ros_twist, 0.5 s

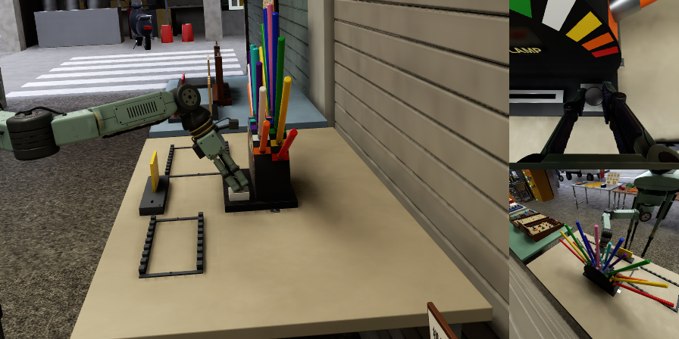R 875 -115 870, 50 -1 -87, -1 -100 0, 26. Base. Camera 807 -1559 1351, 7 95 -30, 99 -9 -4

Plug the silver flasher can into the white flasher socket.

twist: {linear: {x: 0.000, y: 0.000, z: -0.006}, angular: {x: 0.00, y: 0.00, z: 0.00}}
gripper: {position: 0.038}
cmd_vel: {linear: {x: 0.000, y: 0.000}, angular: {z: 0.000}}
